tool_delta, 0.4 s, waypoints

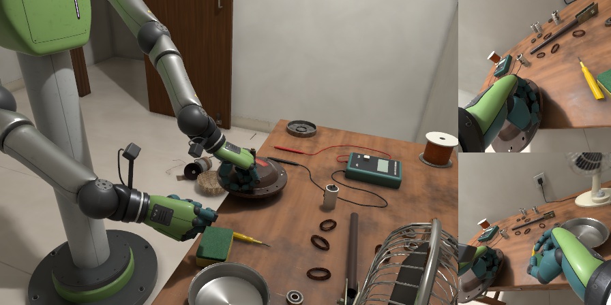R -42 497 618, 53 50 68, 80 -3 -60, 5, tips 18 33 107, 18 61 108, 6 44 74, -10 40 66, -22 39 59. L 39 555 768, 9 100 -1, -99 9 7, 0, tips 17 -35 107, 19 -56 108, 6 -44 74, -10 -40 66, -21 -39 60. Camera 1318, 1 50 87, 100 -1 0

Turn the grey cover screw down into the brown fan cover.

R500500500500500500501t500499500i500500500m500500500r500500500l500500500 L500499500500500505499t501496498i501506497m500500495r500500497l500499496
